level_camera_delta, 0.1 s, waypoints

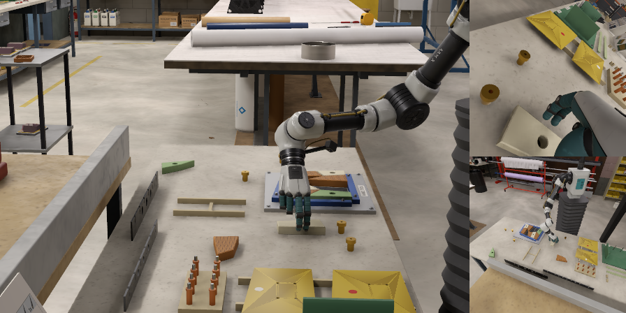R 169 664 1800, 1 100 0, 4 0 -100, 62, tips 15 8 124, 24 85 125, 6 85 125, -10 40 66, -21 39 59. Base. Camera 1473, 0 27 96, 100 -1 0

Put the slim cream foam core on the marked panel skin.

R500505500500500500501t500500500i500500500m500500500r500500499l500500500 B500500500
